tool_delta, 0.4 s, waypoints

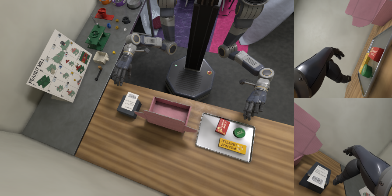R -241 789 426, -22 74 -63, -24 -67 -70, 96, tips 15 -12 123, 21 106 124, 4 106 125, -13 107 122, -28 104 102. L 423 885 217, -10 53 -84, 66 67 34, 72, tips 15 -4 125, 24 -90 125, 6 -90 125, -10 -40 66, -22 -39 59. Base. Camera 1008, -13 92 36, 99 14 0

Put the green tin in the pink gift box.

R500500500500500500500i500500500r500500500 L508508501499504500501t500501500i500500500m500500500r500500500l500500500 B500500500
